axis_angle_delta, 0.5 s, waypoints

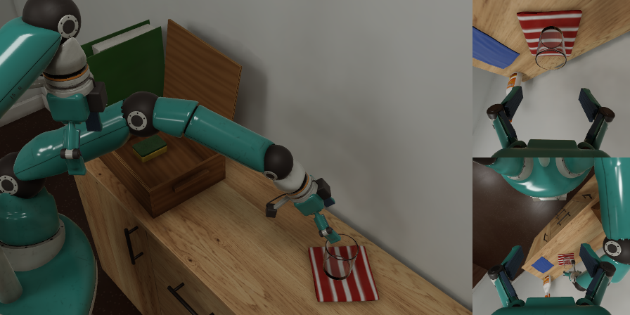R 303 23 527, 0 0 -100, 0 100 0, 96. L 771 164 198, 62 0 -78, 0 100 0, 96. Camera 560 -564 1059, -1 74 -68, 100 3 1

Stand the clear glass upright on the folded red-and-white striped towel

right position: 0.1 0.0 0.0; rotation: -0.03 -1.00 -0.09 0.1
left position: -0.3 0.0 0.4; rotation: 0.05 1.00 -0.08 0.3
